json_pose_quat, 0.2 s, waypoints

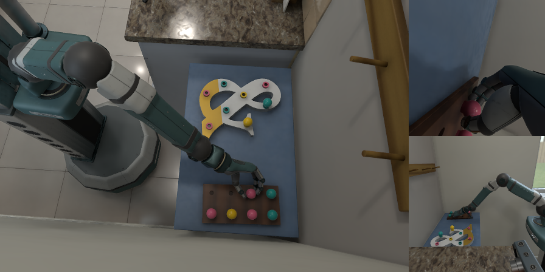R 764 -247 35, 42 -72 -56, 86 51 0, 26, tips 15 25 125, 24 66 126, 6 66 126. Base. Camera 633 -366 895, -5 31 -95, 99 16 0
{"arm": {"position": [0.764, -0.247, 0.035], "rotation": [0.408, 0.439, 0.766, -0.234], "gripper": 0.026, "thumb": [0.015, 0.025, 0.125], "index": [0.024, 0.066, 0.126], "middle": [0.006, 0.066, 0.126]}, "base": [0.000, 0.000, 0.000]}

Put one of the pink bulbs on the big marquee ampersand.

{"arm": {"gripper": 0.011, "thumb": [0.015, 0.030, 0.125], "index": [0.024, 0.064, 0.125], "middle": [0.006, 0.065, 0.125]}}
